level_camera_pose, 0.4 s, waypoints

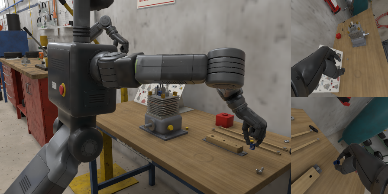R 402 393 849, 0 100 0, 83 0 -56, 7, tips 15 30 124, 16 60 125, 6 45 63, -10 41 57, -22 42 51. L -145 120 1461, 0 100 -1, -92 0 39, 15, tips 15 -26 124, 15 -68 125, 7 -43 74, -10 -40 66, -22 -39 60. Base. Camera 1233, 0 24 97, 100 1 0
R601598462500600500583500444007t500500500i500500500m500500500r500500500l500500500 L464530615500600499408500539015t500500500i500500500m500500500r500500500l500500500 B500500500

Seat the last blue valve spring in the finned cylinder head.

R587581477500600500596500473000t501509498i501492498r500501499l501499501 L463530615500600499408500539014
